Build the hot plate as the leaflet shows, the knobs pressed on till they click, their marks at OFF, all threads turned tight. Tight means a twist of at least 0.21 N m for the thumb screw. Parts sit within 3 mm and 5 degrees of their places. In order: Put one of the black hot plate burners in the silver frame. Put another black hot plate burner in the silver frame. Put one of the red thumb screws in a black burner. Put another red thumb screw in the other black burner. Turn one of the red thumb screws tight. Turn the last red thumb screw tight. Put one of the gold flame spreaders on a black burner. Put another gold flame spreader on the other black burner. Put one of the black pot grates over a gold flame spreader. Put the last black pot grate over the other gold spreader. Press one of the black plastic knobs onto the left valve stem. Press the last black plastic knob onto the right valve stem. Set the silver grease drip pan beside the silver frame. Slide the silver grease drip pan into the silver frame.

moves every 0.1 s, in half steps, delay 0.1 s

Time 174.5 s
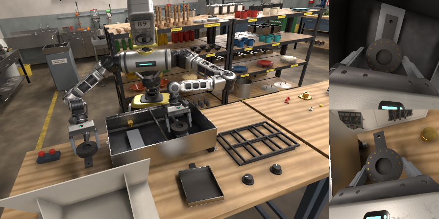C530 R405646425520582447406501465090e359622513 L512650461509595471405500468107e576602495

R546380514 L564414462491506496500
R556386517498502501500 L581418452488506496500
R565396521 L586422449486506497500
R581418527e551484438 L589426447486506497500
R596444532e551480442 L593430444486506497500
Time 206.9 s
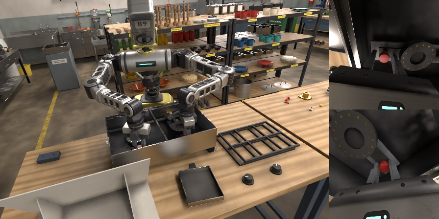C530 R464650423500600500598500480026e412593472 L518650441500600500475500597042e572594489

L500500500500388500500
L500500500500386500500
L500502500500386500500e500500500
L500500500500388500500
L501500497500388500500
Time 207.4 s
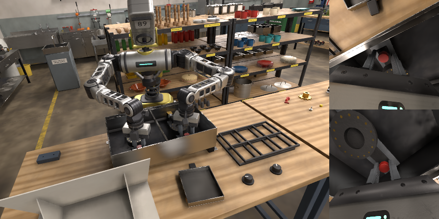C530 R464650423500600500598500480026e412593472 L518650441500600500404500526042e572595489

L500502500500388500500
L500500500500388500500
L500500500500386500500
L500500500500386500500
L499500498500388500500
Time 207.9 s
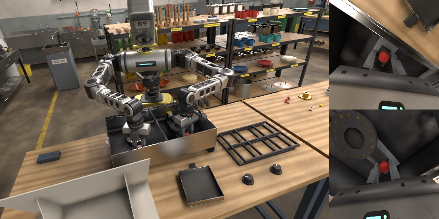C530 R464650423500600500598500480026e412593472 L518650441500600500429500430042e572597490

L499500498500388500500e500500500
L500502500500386500500
L500500500500394500500
L500500500501434502500
L500500500501476502500
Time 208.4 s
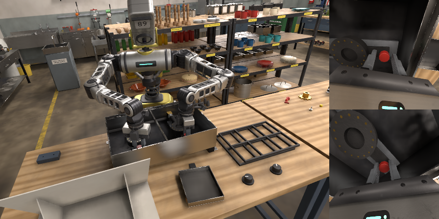C530 R464650423500600500598500480026e412593472 L518650441500600499519499402042e571598490

hold
hold
L499500498500500500460
L499500498500500500460
L500500500500502500465
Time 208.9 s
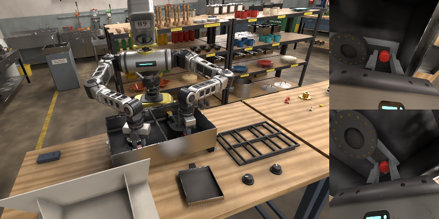C530 R464650423500600500598500480026e412593472 L518650441500600500524500403027e572598490

hold
hold
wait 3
L500500500502546499500
R500502500500508500500 L500500500500592500500
R500502500500544500500 L502500499500610500500
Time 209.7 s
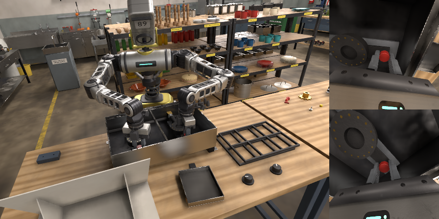C530 R464650423500600500598500480026e412593472 L518650441500600500511500401026e571598490

R500502500500584500500 L501500497500612500500
R500502500500604500500 L501500497499614498500
R500502500500606500500 L501500497499614498500
R500502500500606500500 L501500497498612501500
R500502500500608500500 L500500496498612501500
